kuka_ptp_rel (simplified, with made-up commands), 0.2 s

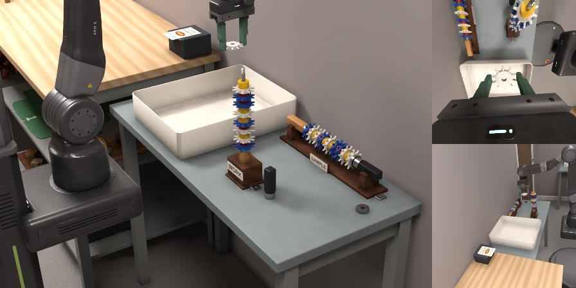R joints -5 19 80 0 81 -88, 508 -24 334, 0 0 -100, -100 -5 0, 54. Torso joints 422. Base. Camera -380 -1478 979, 43 76 -49, 86 -51 -4

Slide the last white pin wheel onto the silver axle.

PTP_REL {A1 5.69, A2 -1.93, A3 1.22, A4 -0.04, A5 0.66, A6 -4.80}
GRIP(44.1)
